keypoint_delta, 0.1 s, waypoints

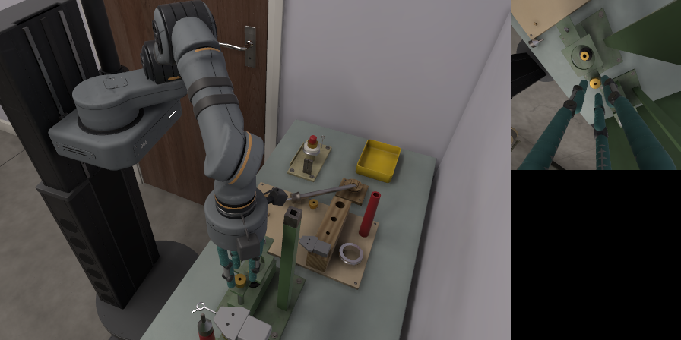R -29 640 394, 1 100 -1, 98 -1 -19, 34. Base. Camera 805, 0 68 73, 100 0 0

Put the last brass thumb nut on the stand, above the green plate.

R506472507498500501498500503 B500500500
